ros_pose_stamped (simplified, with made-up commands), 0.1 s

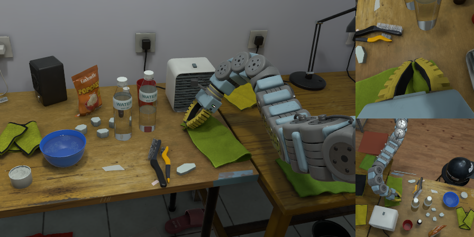R 750 70 785, -1 61 -79, 100 0 -1, 2. Base. Camera -135 515 1471, 75 -34 -56, -37 -93 7
pose: {position: {x: 0.7498, y: 0.0699, z: 0.7847}, orientation: {x: -0.668, y: -0.670, z: -0.226, w: 0.231}}
gripper: {position: 0.0025}
base: {forward: 0.0000, left: 0.0000, turn_left: 0.000}

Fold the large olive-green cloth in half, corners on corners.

gripper: {position: 0.0085}
